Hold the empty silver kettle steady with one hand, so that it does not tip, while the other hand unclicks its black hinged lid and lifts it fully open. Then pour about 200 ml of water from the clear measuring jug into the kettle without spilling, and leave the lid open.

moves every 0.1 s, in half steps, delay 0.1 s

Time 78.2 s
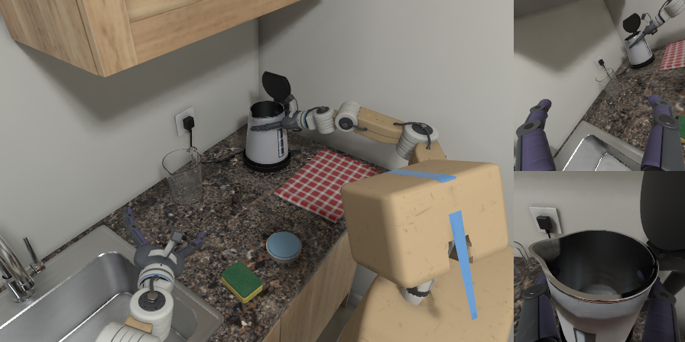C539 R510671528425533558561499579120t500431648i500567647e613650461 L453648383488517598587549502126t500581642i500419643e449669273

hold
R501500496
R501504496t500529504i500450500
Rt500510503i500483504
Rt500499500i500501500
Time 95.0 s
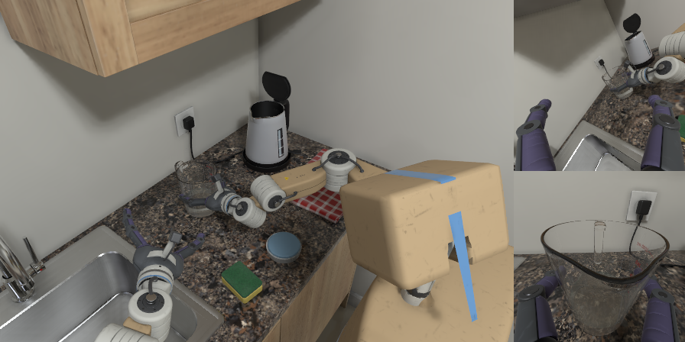C539 R457690460431524568570499571103t500443647i500562648e557657442 L453648382488517598587549502126t500581642i500419643e449669273

R507494503498464500500e548468533
R506494501498462500500
R507494503500462500500
R505492503500462502500
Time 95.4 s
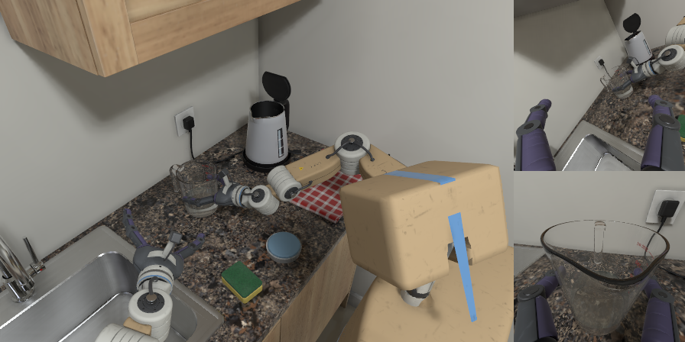C539 R457690460414525545546500589103t500443647i500562648e570649451 L453648382488517598587549502126t500581642i500419643e449669273

R505494503500462502500
R505492503500462502500
R504492501500462500500
R502494502500464500500
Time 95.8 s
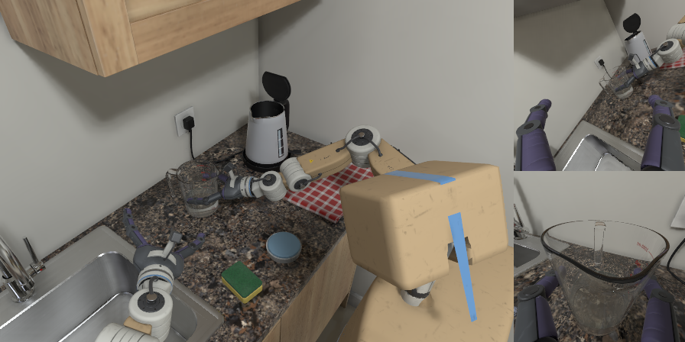C539 R457690460406525523524500597103t500443647i500562648e575649454 L453648382488517598587549502126t500581642i500419643e449669273

R503496504500464502500
R503498504500464502500
R502496502500464502500
R502500502500466500500
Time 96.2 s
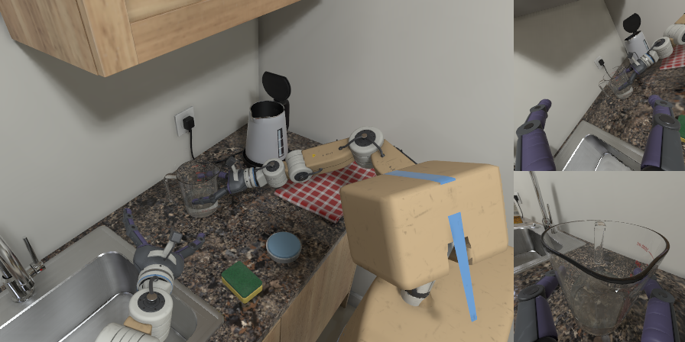C539 R457690460403524498498500600103t500443647i500562648e578651455 L453648383488517598587549502126t500581642i500419643e449669273

R504502501500470500500
R504508499500480500500
R504508497500490502500
R502504498
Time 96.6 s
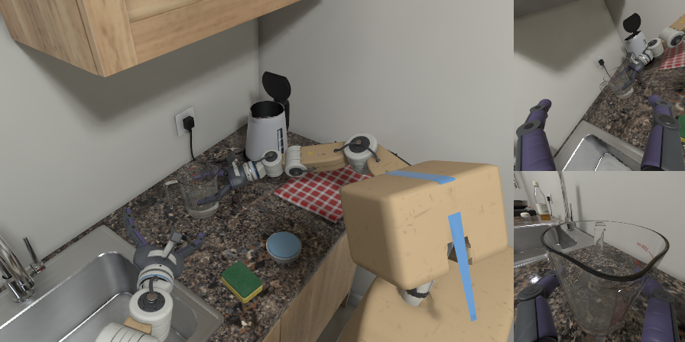C539 R458692460406525477477500597103t500443647i500562648e575656454 L453648383488517598587549502126t500581642i500419643e449669273

hold
R501500496
hold
R502496500500500500500
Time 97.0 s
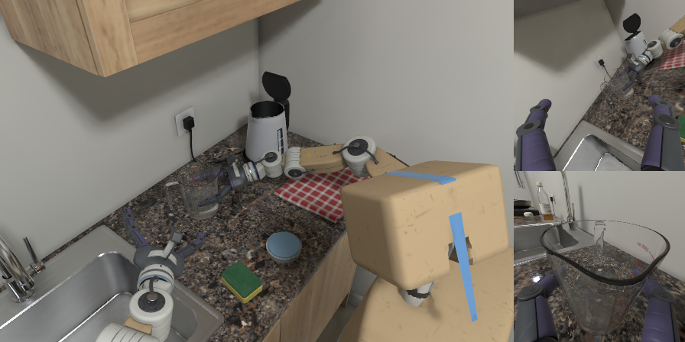C539 R458692460406524476476500597103t500443647i500562648e574657454 L453648382488517598587549502126t500581642i500419643e449669273

hold
hold
R504496497
Rt500532498i500449496
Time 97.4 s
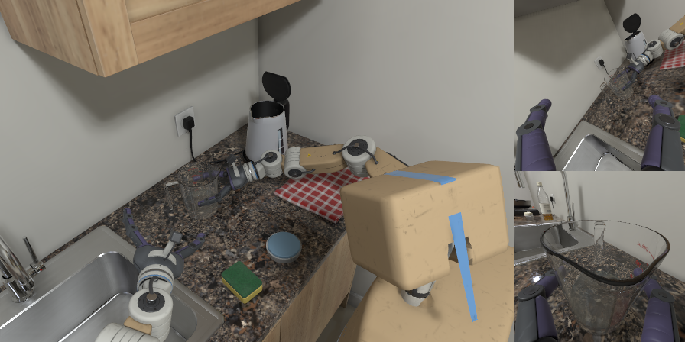C539 R458692460406524476475500597103t500443647i500562648e574657453 L453648382488517598587549502126t500581642i500419643e449669273

Rt500514501i500478502
Rt500499500i500501500
Rt500497500i500502500
Rt500495500i500504501
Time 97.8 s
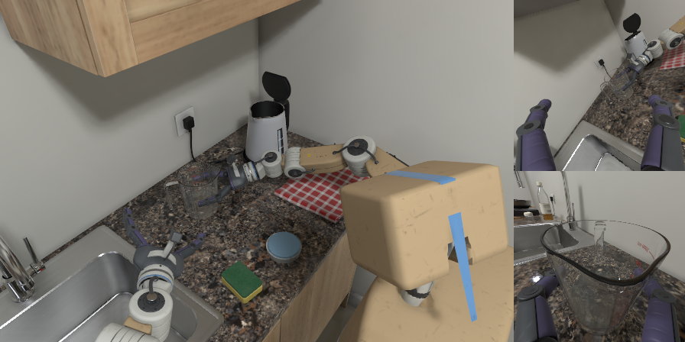C539 R458692460406524476475500597107t500441647i500565648e574657454 L453648382488517598587549502126t500581642i500419643e449669273

Rt500484499i500512497
R502498498t500486499i500512496
Ri500505498
Ri500500501
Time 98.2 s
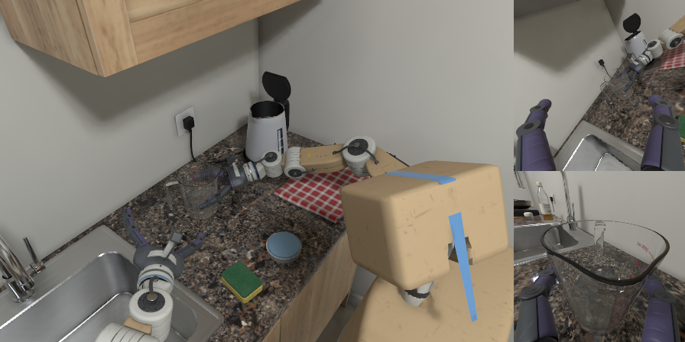C539 R458692460406524476476500597126t500427646i500575646e574657454 L453648382488517598587549502126t500581642i500419643e449669273

Ri500498501
hold
R501498496500506500500
R501502494500514498500
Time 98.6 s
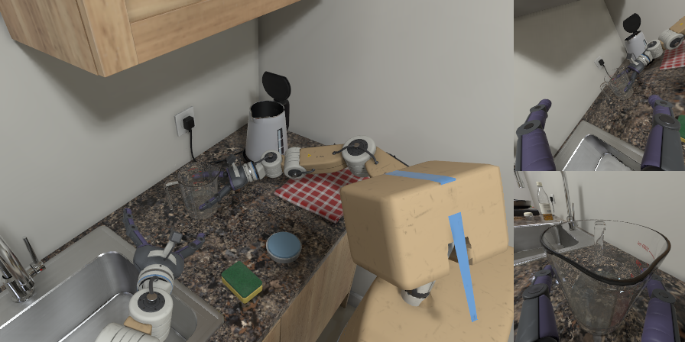C539 R458692460406524476475500597126t500425646i500574646e574657453 L453648382488517598587549502126t500581642i500419643e449669273

R501500494500524498500
R500496498500530500500
R502494498500534500500
R501496496500536500500
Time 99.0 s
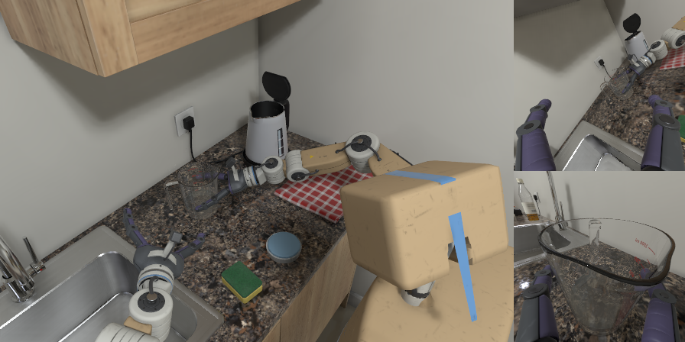C539 R457693460403524494494501600126t500425646i500574646e577653455 L453648382488517598587549502126t500581642i500419643e449669273

R501496496502538500500
R501502496502538500500
R501504494500538500500
R499508494500538500500
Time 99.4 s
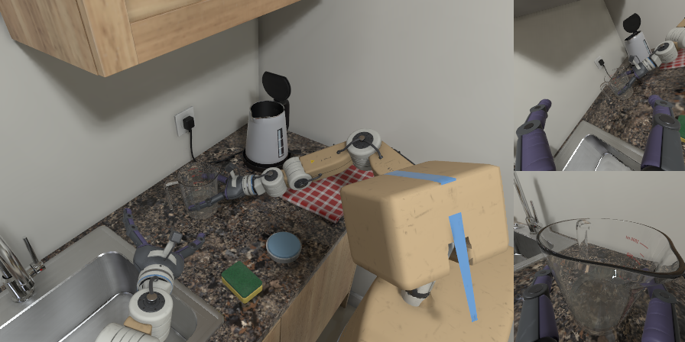C539 R457693460405525520521500598126t500425646i500574646e575652454 L453648382488517598587549502126t500581642i500419643e449669273

R499510496500540500500
R500512498502540500500
R500508498502538500500
R500504498500538500500
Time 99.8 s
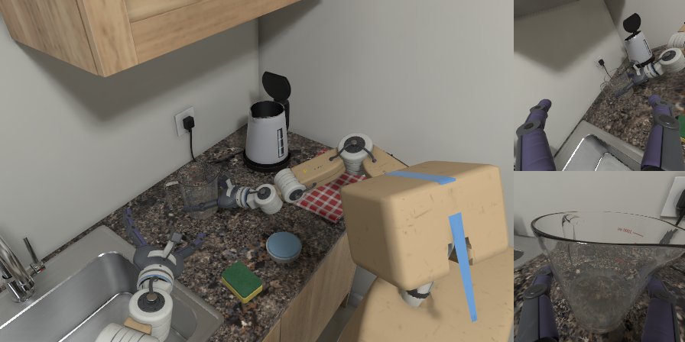C539 R457696460413525542544500590126t500425646i500574646e569654450 L453648382488517598587549502126t500581642i500419643e449669273

R499500496500540500500
R499500496500540500500
R500498498500538500500
R502498498500536500500t500504500i500497500
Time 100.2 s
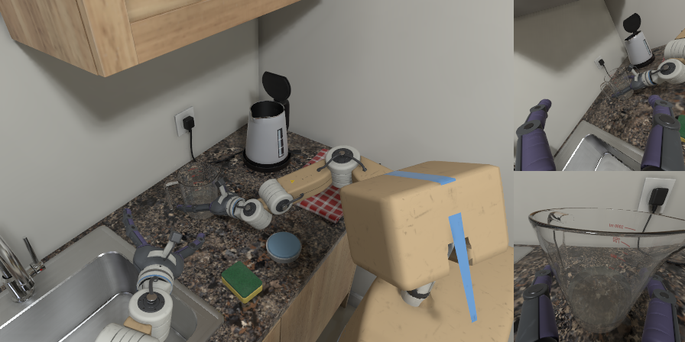C539 R456697461430524567569500572126t500425646i500574646e557662441 L453648382488517598587549502126t500581642i500419643e449669273

R502500498500530500500t500507503i500489504
R502500498500524500500t500518505i500471506
R504498499500516500500t500528505i500456504
Rt500521503i500466502
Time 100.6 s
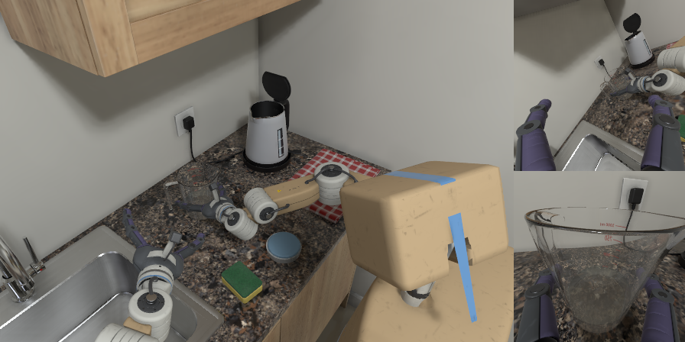C539 R457697461443524579581500558113t500434649i500564649e551666435 L453648382488517598587549502126t500581642i500419643e449669273

Rt500491496i500515496
Rt500494497i500509497
Rt500513502i500481501
Rt500535502i500450496
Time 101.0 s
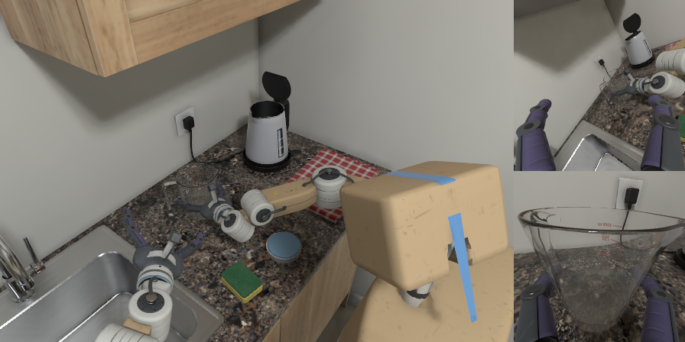C539 R457697461446524580583500556117t500431647i500564648e550667433 L453648382488517598587549502126t500581642i500419643e449669273

Rt500542499i500441489
Rt500540499i500445490
Rt500541498i500445489
Rt500540498
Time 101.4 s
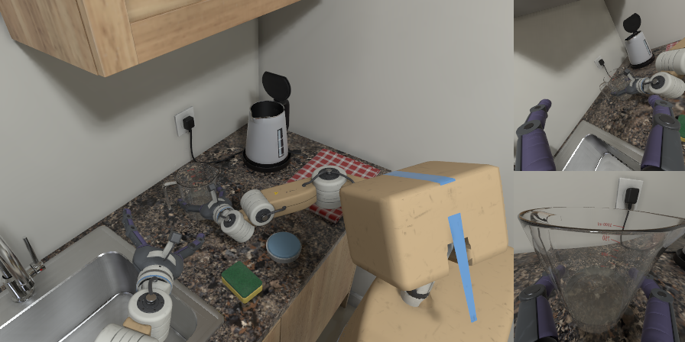C539 R456697461446524580583500556101t500438647i500555648e550667433 L453648382488517598587549502126t500581642i500419643e449669273

hold
hold
R504478499
R504458501
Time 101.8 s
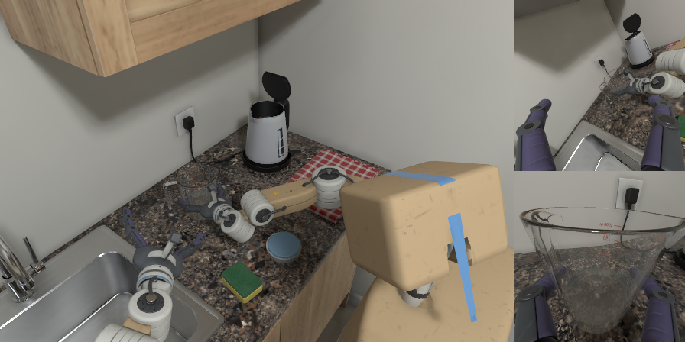C539 R457697461446524580583500556101t500439647i500557648e550667433 L453648382488517598587549502126t500581642i500419643e449669273

R509438509498496502500
R517430516497490505500
R530428534494484511500
R538430549490478516500
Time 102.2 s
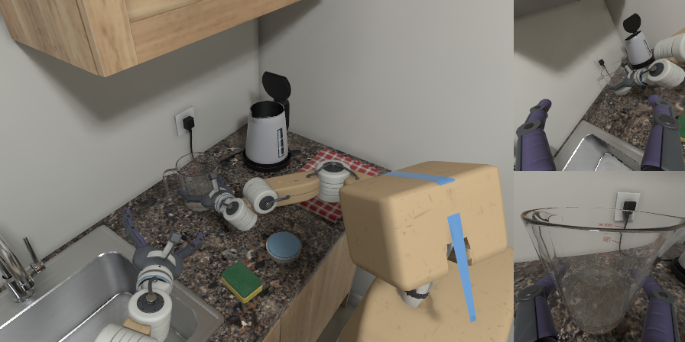C539 R458686462443525578581501559101t500439647i500557648e553663437 L453648382488517598587549502126t500581642i500419643e449669273

R543434556488474516500
R546436558488472516500e600468567
R546438560489472518500e604476554
R546438560489470518500e602484545
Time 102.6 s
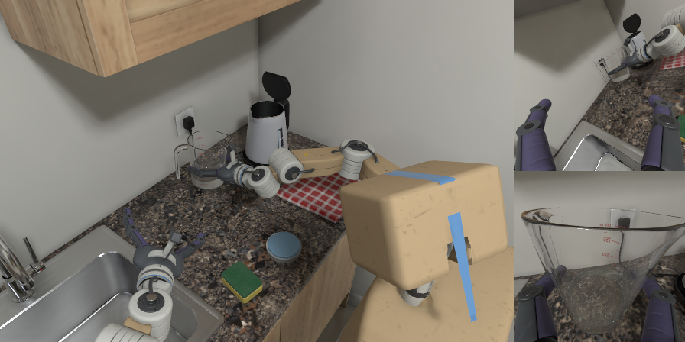C539 R465673473428523565569515571101t500440647i500557648e572657452 L453648382488517598587549502126t500581642i500419643e449669273

R544438558489470518500
R544438558489472518500
R541434556487474520500
R540442550485476521500
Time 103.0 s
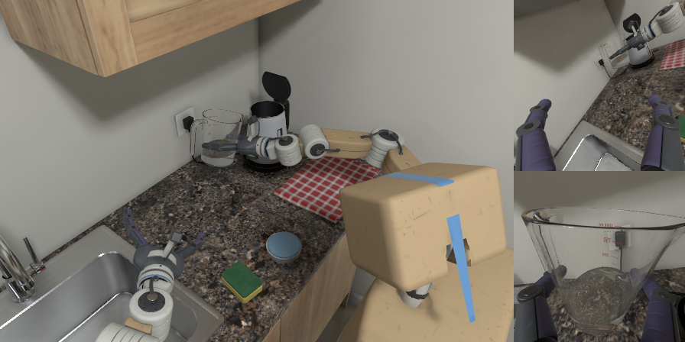C539 R474661485413518547550529582101t500440647i500557648e592654460 L453648383488517598587549502126t500581642i500419643e449669274

R535450543481484523500
R530462534477492524500
R524468525475496524500
R522470521475498522500
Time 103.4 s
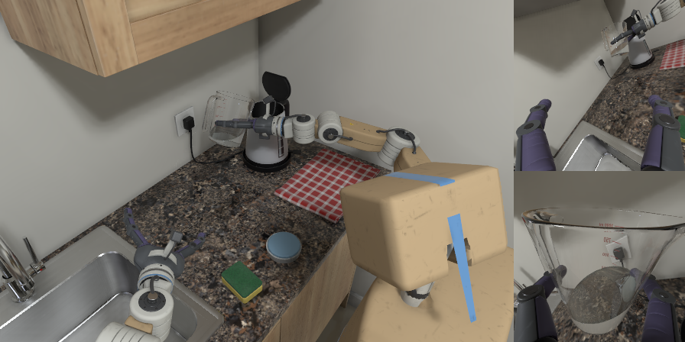C539 R481652494406509534534546582101t500440647i500557648e602655461 L453648383488517598587549502126t500581642i500419643e449669274

R519474519477500522500
R519476519479502520500t500537499
R517478516480500517500
R514482510484500513500
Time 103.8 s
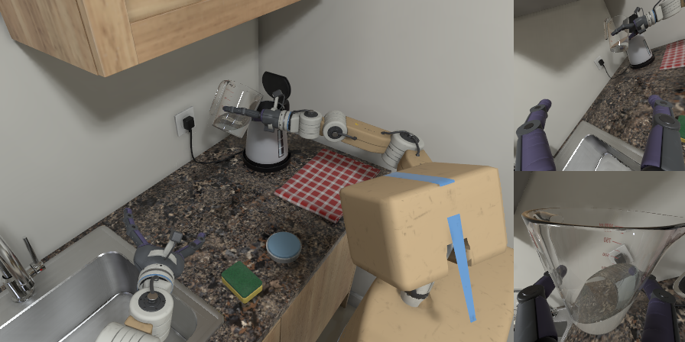C539 R485647500405500533525565572101t500440647i500558648e605658461 L453648383488517598587549502126t500581642i500419643e449670274

R509486505491500507500
hold
hold
hold
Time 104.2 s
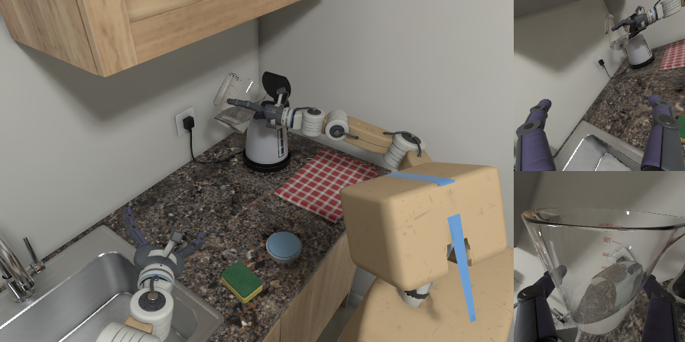C539 R487644501405496532520571567101t500440647i500558648e606658461 L453648383488517598587549502126t500581642i500419643e449669274

hold
hold
R499496494
R497496492
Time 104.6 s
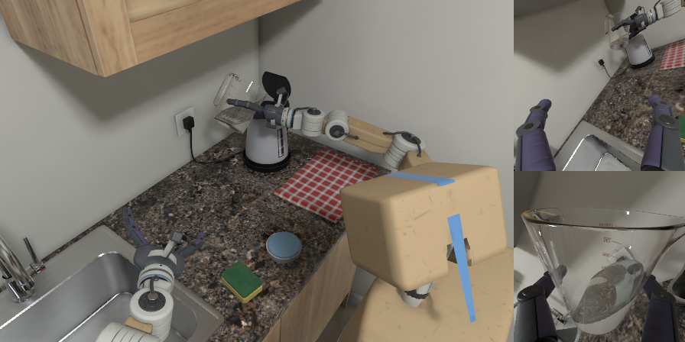C539 R487645501406496533521571567101t500440647i500558648e606658461 L453648383488517598587549502126t500581642i500419643e449669274

hold
hold
hold
R507488505494500511500
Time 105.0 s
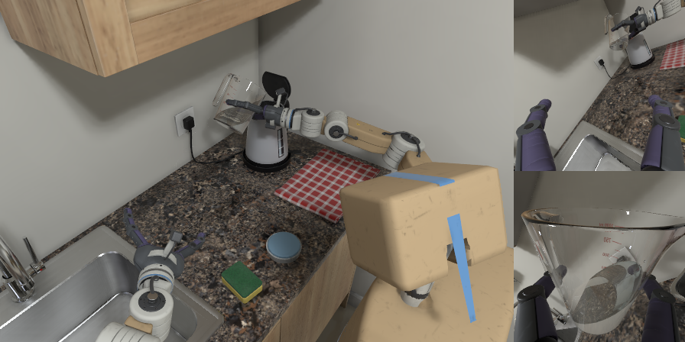C539 R486645501406497533521571567101t500440647i500558648e605658461 L453648383488517598587549502126t500581642i500419643e449669274

R510482513489500522500
R512482514488498526500
R512480512488498524500
R507484507489500518500
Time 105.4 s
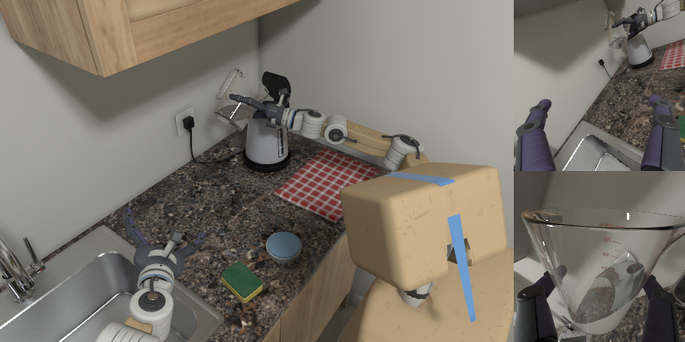C539 R488642504407486532509578562101t500440647i500558648e606663461 L453648383488517598587549502126t500581642i500419643e449669274

R504484501488500514500
R502488498490500512500i500442489
R502486498490500512500
R502488500489500510500
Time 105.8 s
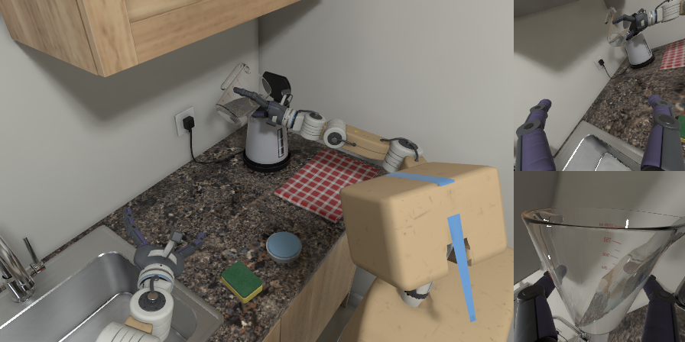C539 R489640505408479534502583556101t500440647i500558647e605664461 L453648383488517598587549502126t500581642i500419643e449669274

R504488499489500510500
R504490497489500510500
R504488499489500510500
R504488501489500510500
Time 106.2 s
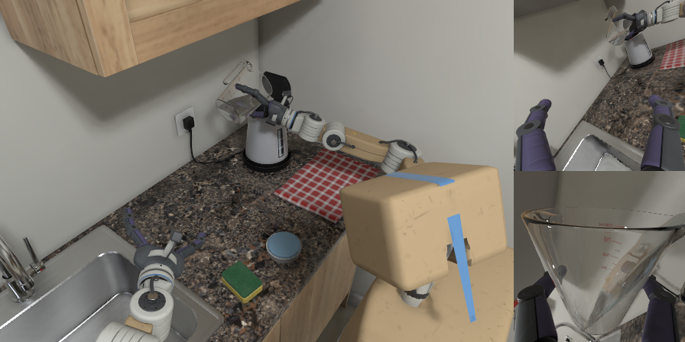C539 R489638506410475536495588548101t500440647i500558647e605666461 L453648383488517598587549502126t500581642i500419643e449669274

R504490501489500510500
R506490499489500510500
R506490499491500509500
R504492499495500507500
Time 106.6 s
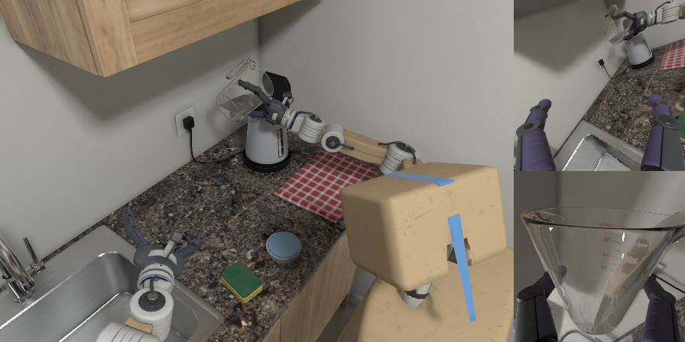C539 R490637506412472537489590541101t500440647i500558647e604667460 L453648383488517598587549502126t500581642i500419643e449669274

hold
hold
hold
hold
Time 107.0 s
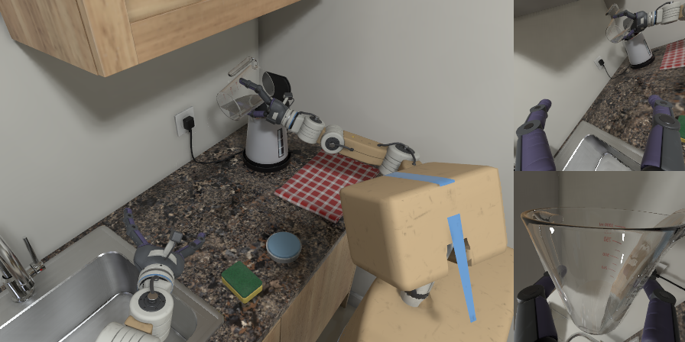C539 R490637507412470538486591539101t500440647i500558647e604668460 L453648383488517598587549502126t500581642i500419643e449669274

hold
hold
hold
hold
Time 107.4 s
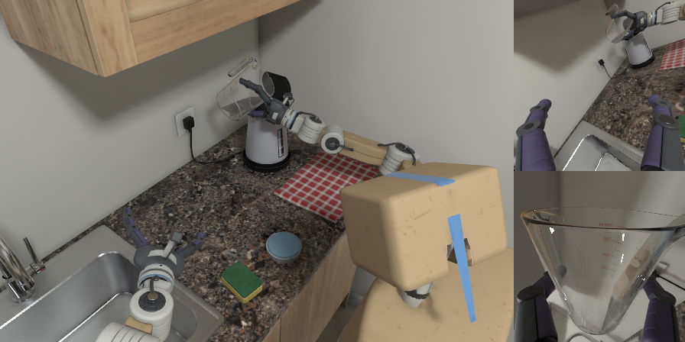C539 R490637507412470538486591539101t500440647i500557647e604668460 L453648383488517598587549502126t500581642i500419643e449670274

hold
hold
hold
hold
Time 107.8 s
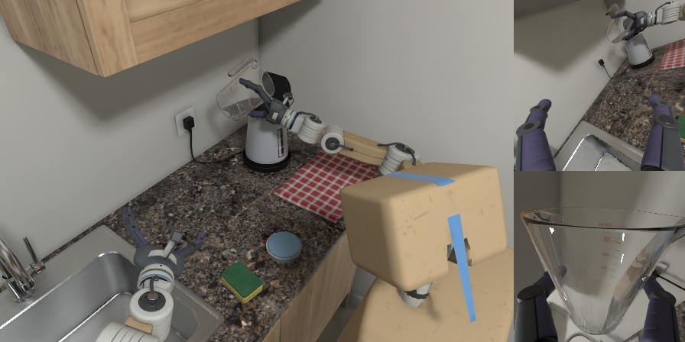C539 R490637507412470538486591539101t500440647i500557647e604668460 L453648383488517598587549502126t500581642i500419643e449670274

hold
hold
hold
hold
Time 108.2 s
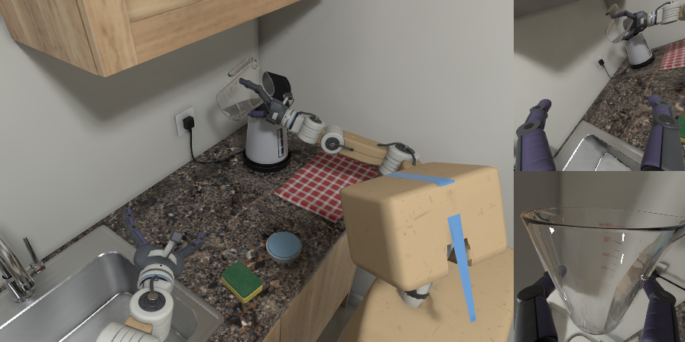C539 R490637507412470538486591539101t500440647i500557647e604668460 L453648383488517598587549502126t500581642i500419643e449670274

hold
hold
R501496496502500500500
R499498494507500493500
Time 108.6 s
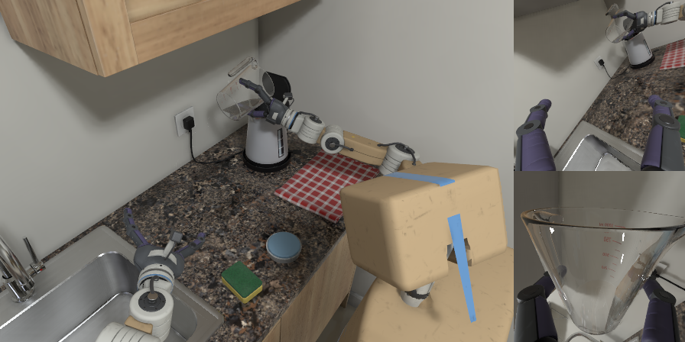C539 R490637507412470538486591539101t500440647i500557647e604668460 L453648383488517598587549502126t500581642i500419643e449670274

R496502490514500486500
R494506489521500480500
R494512489527500478500t500536498i500441489
R492514487528500475500
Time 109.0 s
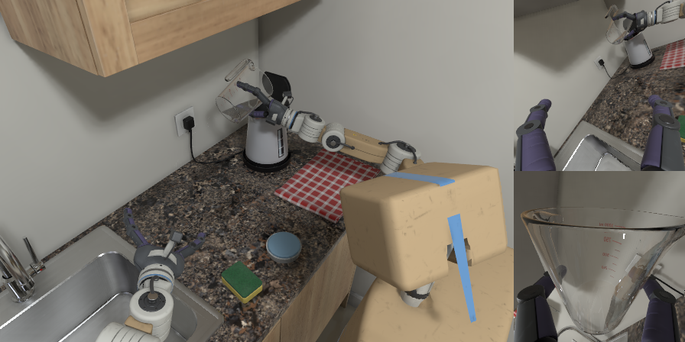C539 R489639505409476535496586550101t500440647i500557647e605665461 L453648383488517598587549502126t500581642i500419643e449670274

R489514483527500476500
R487514482526500474500
R487516480528500473500e490474502
R484518478528500475500
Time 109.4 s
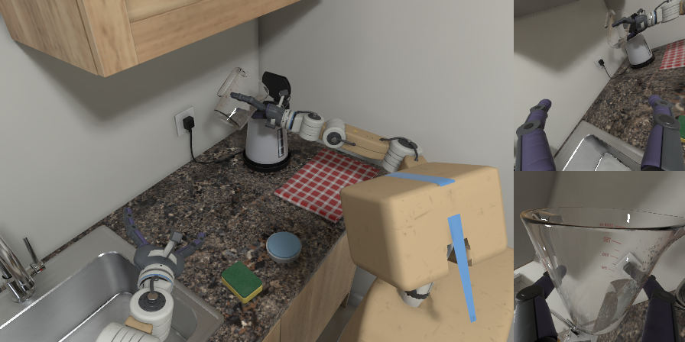C539 R486643503406486531512574567101t500440646i500557647e605661461 L453648383488517598587549502126t500581642i500419643e449669274

R482518475527500476500
R480520473526500474500
R478518473526500474500
R477520471526500474500
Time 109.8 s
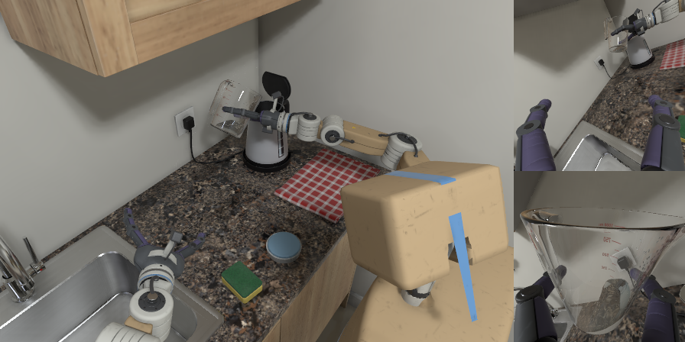C539 R483648499405496530522558578101t500440646i500557647e603658461 L453648383488517598587549502126t500581642i500419643e449669274

R477520471527500476500
R463532469527504476500
R444546466523508476500
R430554465519510479500
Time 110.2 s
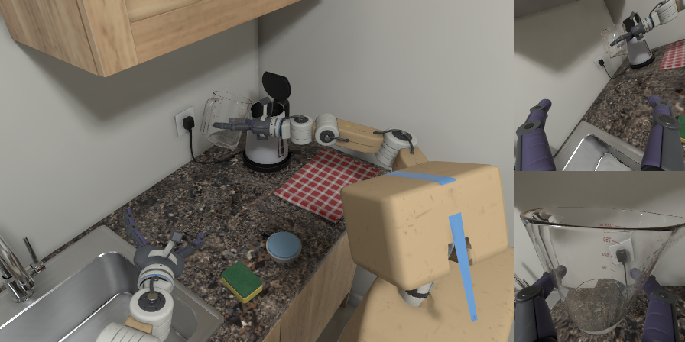C539 R476655493405508532532536587101t500440646i500557647e598655461 L453648383488517598587549502126t500581642i500419643e449669274

R423560462517512481500e411492478
R423564462517514481500e402478467 Le500500500
R423560462515514481500e394474456
R423562464515514481500e387482441
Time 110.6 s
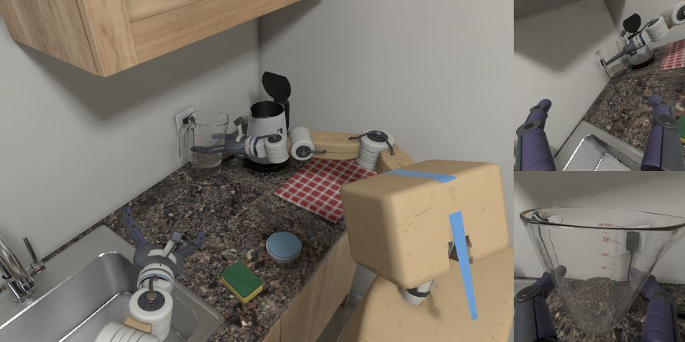C539 R460668486410518541544518588101t500440646i500557647e581653456 L453648383488517598587549502126t500581642i500419643e449669273

R428560465516514483500e388494431
R443572471512512486500e404522430
R462580480509508491500e428544443
R484570490
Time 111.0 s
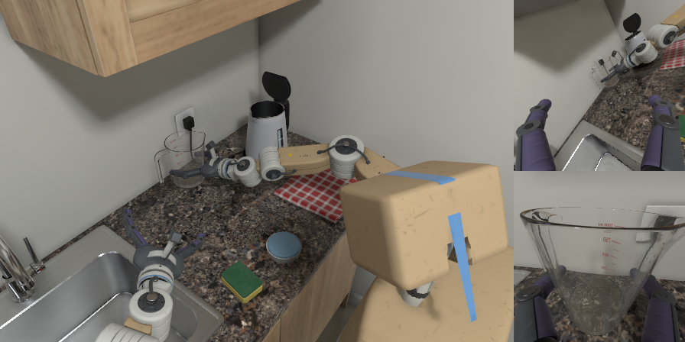C539 R445683480417524551553503585101t500439646i500557647e560652444 L453648382488517598587549502126t500581642i500419643e449669273

R499552496
R506532499
R506522497
R504508499
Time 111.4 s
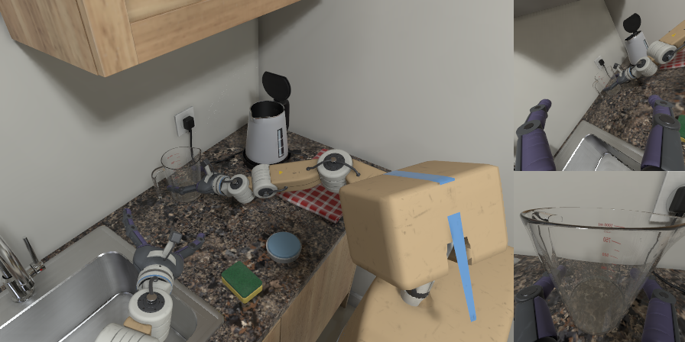C539 R442695479418524553554500584101t500439646i500557647e555659439 L453648382488517598587549502126t500581642i500419643e449669273

hold
R504498499
hold
hold
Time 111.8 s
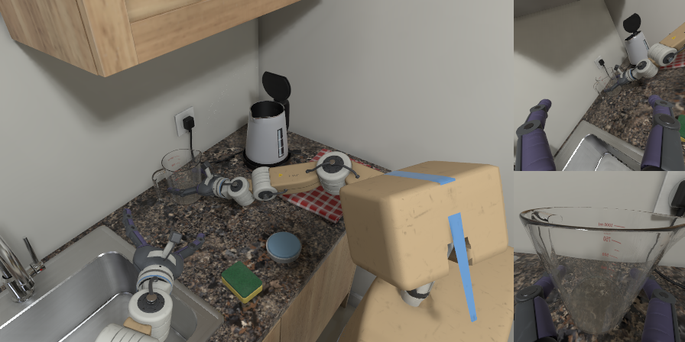C539 R442697479418524553554500584101t500439646i500557647e554660439 L453648382488517598587549502126t500581642i500419643e449669273

hold
hold
hold
hold
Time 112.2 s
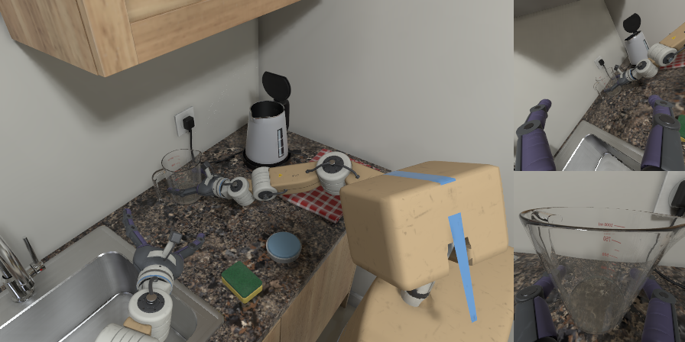C539 R442697478418524553554500584101t500439646i500557647e554660439 L453648382488517598587549502126t500581642i500419643e449669273

hold
hold
hold
R504498499t500532501i500446492
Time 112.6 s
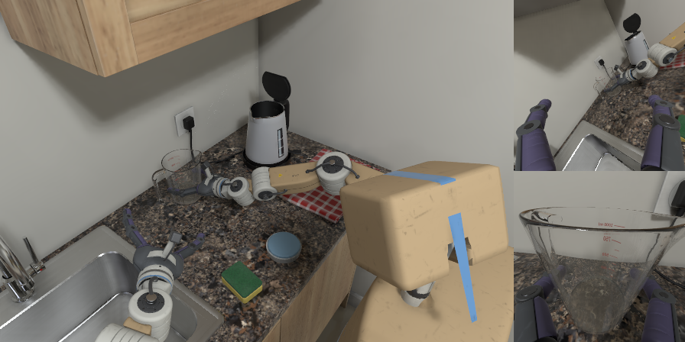C539 R442697478418524553554500584101t500439646i500557647e554660439 L453648382488517598587549502126t500581642i500419643e449669273

Rt500515502i500475501
Rt500499500i500500501
Rt500498500i500502500
Rt500497500i500504500
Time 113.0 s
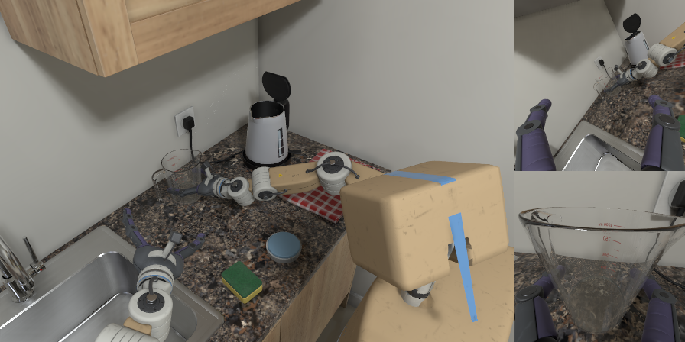C539 R442697479418524553554500584104t500437646i500558648e554660439 L453648382488517598587549502126t500581642i500419643e449669273

Rt500489500i500513500
Rt500489500i500516499
Rt500494500i500509499
Ri500501499
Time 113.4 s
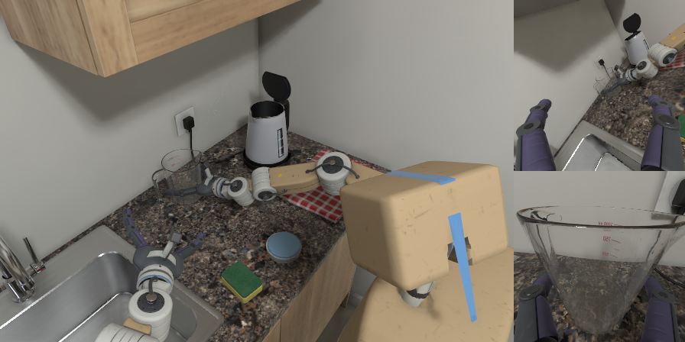C539 R442697479418524552554500584126t500425646i500574647e554660439 L453648382488517598587549502126t500581642i500419643e449669273

Rt500501500
Rt500501500
R517492491
R535488478
